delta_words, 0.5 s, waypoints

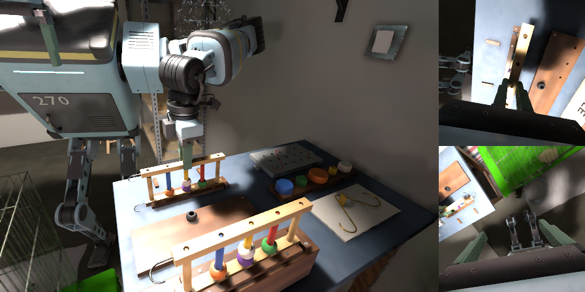R -381 72 442, 0 100 0, -98 0 -18, 110. L -67 291 438, 0 100 1, 45 0 -89, 17. Base. Camera 1153, 3 48 87, 100 -5 0

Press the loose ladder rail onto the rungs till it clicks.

R right 0 L down 17 tipaway 0 close 17 B500500500
